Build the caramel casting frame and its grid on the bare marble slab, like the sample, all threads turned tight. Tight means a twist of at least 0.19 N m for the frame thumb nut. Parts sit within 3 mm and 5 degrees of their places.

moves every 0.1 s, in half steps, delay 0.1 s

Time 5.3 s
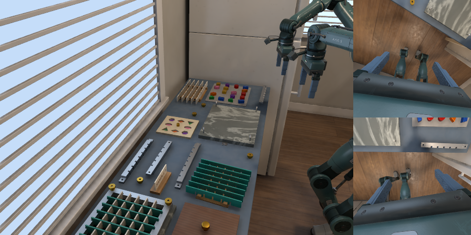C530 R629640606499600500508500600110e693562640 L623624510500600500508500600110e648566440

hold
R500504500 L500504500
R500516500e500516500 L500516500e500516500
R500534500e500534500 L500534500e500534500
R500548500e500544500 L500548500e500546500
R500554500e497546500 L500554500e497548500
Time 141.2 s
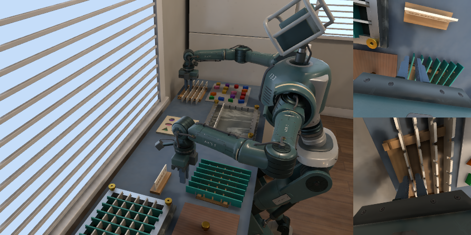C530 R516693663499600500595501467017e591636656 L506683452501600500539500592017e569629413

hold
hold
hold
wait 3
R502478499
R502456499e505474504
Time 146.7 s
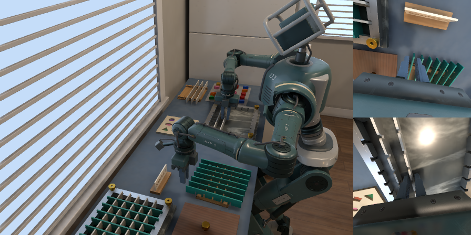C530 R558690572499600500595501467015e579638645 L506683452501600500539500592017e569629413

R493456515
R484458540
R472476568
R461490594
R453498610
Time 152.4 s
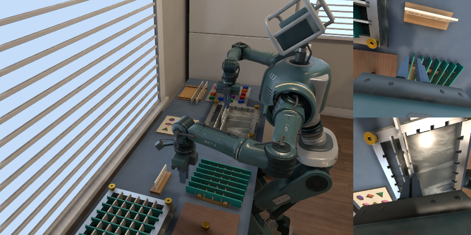C530 R562679578499600500595501469003e585630652 L506683452501600499539500592017e569629413

R524522454
R511520478500500500500
R504512492
hold
hold
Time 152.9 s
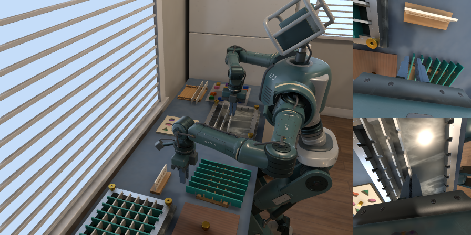C530 R566683569499600499595500469003e577633644 L506683452501600499539500592017e569629413

hold
R498502501
R498504501500502500500
R498508501500504500500
R500508500
R500510500
R500510500
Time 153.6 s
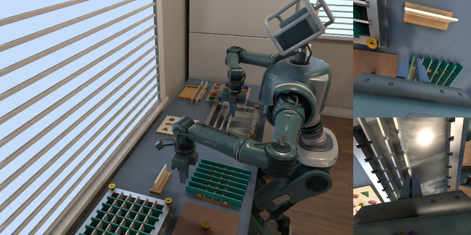C530 R566685570499600499595500467003e578633644 L506683452501600500539500592017e569629413

R500510500
R500508500
R500510500
R500510500
R500510500
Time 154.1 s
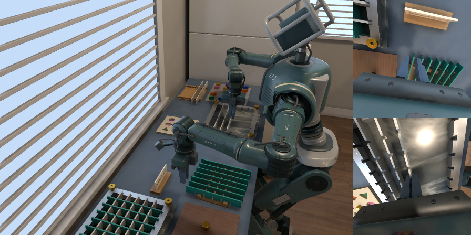C530 R566687570499600499595500467003e578635644 L506683452501600500539500592017e569629413

R500510500
R500510500
R500508500
R500506500
hold
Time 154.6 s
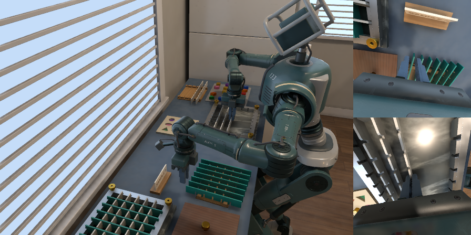C530 R566690570499600499595500467003e578637644 L506683452501600500539500592017e569629413

hold
R500504500500500500511
hold
hold
hold
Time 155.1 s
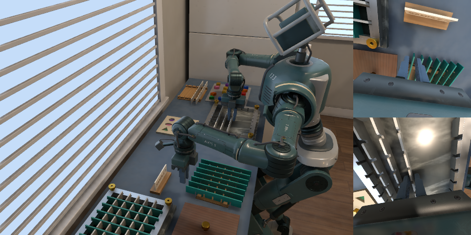C530 R566691570499600500594500467014e578637644 L506683452501600500539500592017e569629413

R500484503
R497460507
R488454525
R476468553
R464484581
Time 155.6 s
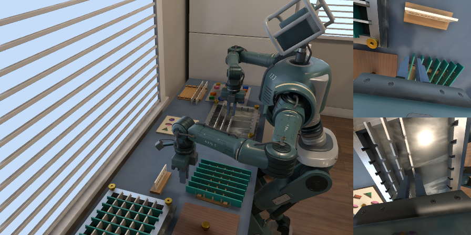C530 R564683573499600500595501467014e579633646 L506683452501600500539500592017e569629413

R456494604
R452500615
R451502618
R450502616
R450500616
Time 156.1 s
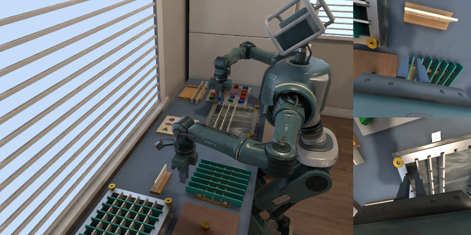C530 R552682602499600499594500467014e598632660 L506683452501600500539500592017e569629413

R448500617500500500503
R448500617e529490514
R450500616
R450500616
R450502613
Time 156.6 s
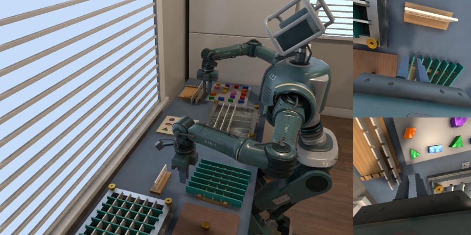C530 R539682634500600499594500467017e608631665 L506683452501600500539500592017e569629413

R451506611
R459510590
R471516562
R481516533
hold
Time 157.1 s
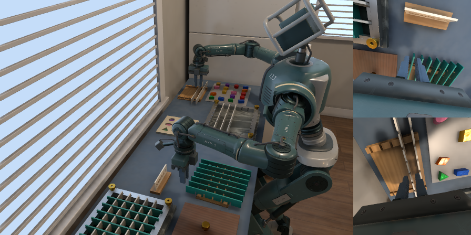C530 R530685658499600499594500467017e605632664 L506683452501600500539500592017e569629413

R498502501
hold
hold
R500506500
R502514499
R502528499
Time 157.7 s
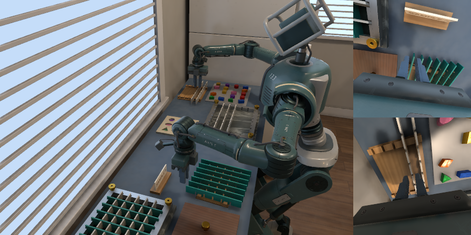C530 R529686659499600499594501467017e604632664 L506683452501600500539500592017e569629413

R500534500
R500530500
R499520498
R499510498
hold
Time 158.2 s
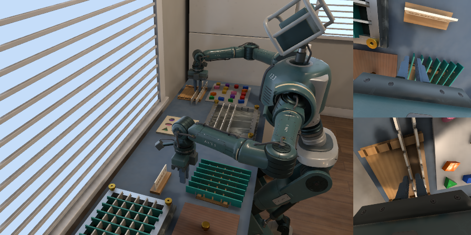C530 R529693659499600499594501467017e604635664 L506683452501600500539500592017e569629413

hold
R500500500500500500483
hold
hold
hold
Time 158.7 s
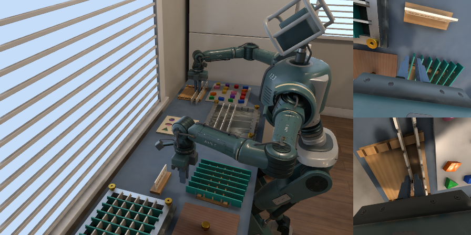C530 R529693659499600499594501467005e604635664 L506683452501600500539500592017e569629413

hold
hold
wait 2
R500478500
R502454499
R504434492
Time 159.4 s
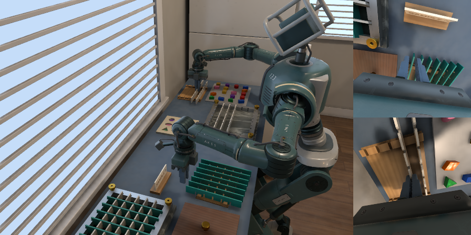C530 R529690658499600499594501467003e604635664 L506683452501600499539500592017e569629413

R509430481
R520452459
R535480431
R546496409
R553500394e517494507
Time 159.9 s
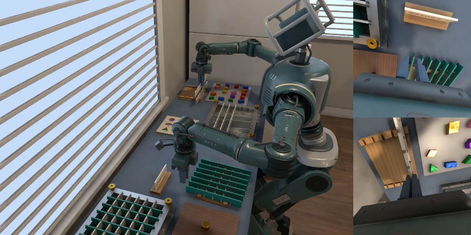C530 R535678647499600500594501467003e607630665 L506683452501600500539500592017e569629413

R555500388500498500500
R555500388
R555502388
R557500386
R557500386
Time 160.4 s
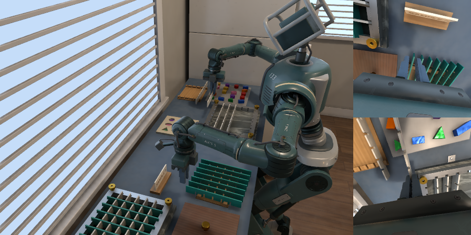C530 R549678617498600500595502468003e608630665 L506683452501600499539500592017e569628413

R557500386
R555500388499498498500
R555500388e430494459
R555500388
R553500391
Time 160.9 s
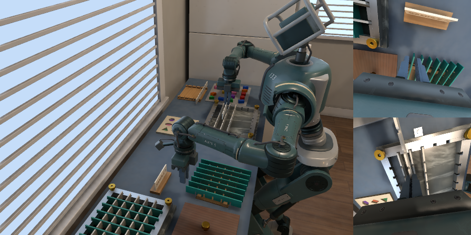C530 R564679587499600500595501469003e593630658 L506683452501600499539500592017e569628413

R545508407
R537516427
R522522455
R511522478
R503514493
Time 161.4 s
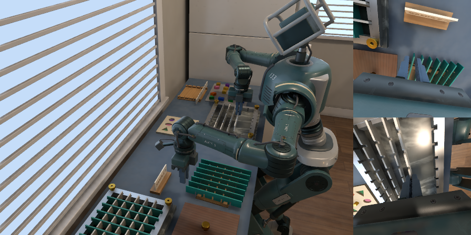C530 R573682567500600500595500469003e576631643 L506683452501600499539500592017e569628413

hold
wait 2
R500500500
R500504500500502500500
R500506500
R500508500
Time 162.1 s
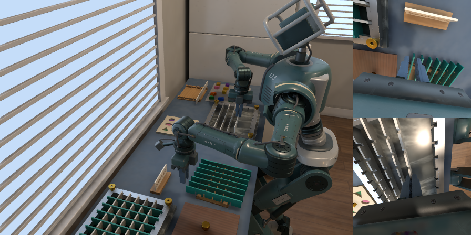C530 R574684567500600500595500468003e576632642 L506683452501600500539500592017e569628413

R500510500
R500510500
R500510500
R500510500
R500510500498500501500
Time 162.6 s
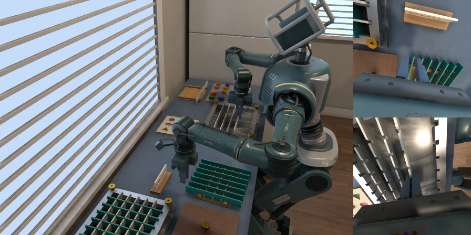C530 R574686567500600500595500468003e576634642 L506683452501600500539500592017e569628413

R500510500
R501510502
R500510500
R500510500
R500508500
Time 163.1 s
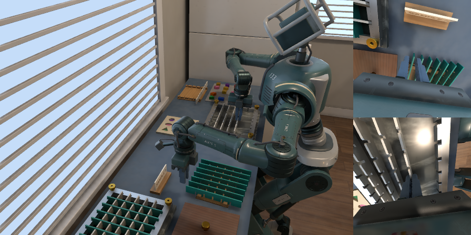C530 R574689567499600499595500468003e576636642 L506683452501600500539500592017e569628413

R500506500
hold
hold
R500500500
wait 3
R500500500500500500511
hold
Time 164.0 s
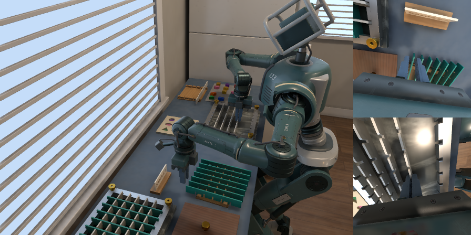C530 R574690567499600499595500468003e576636642 L506683452501600500539500592017e569628413

hold
hold
R498490501
R496468505
R487456519
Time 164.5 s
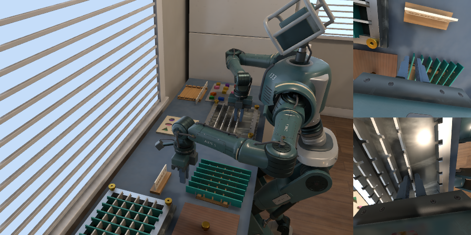C530 R574689567499600499595500468014e576636642 L506683452501600500539500592017e569628413

R472466547
R454482574
R441492593
R433498606
R431500610
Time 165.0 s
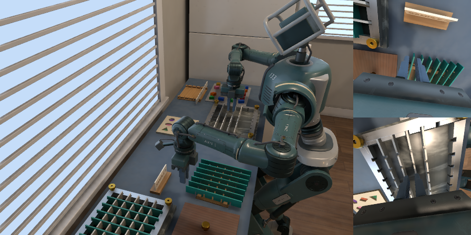C530 R564682582499600499595500468014e587631654 L506683452501600500539500592017e569628413

R431500610500500500503
R431500610
R429500611
R431500610
R431500610
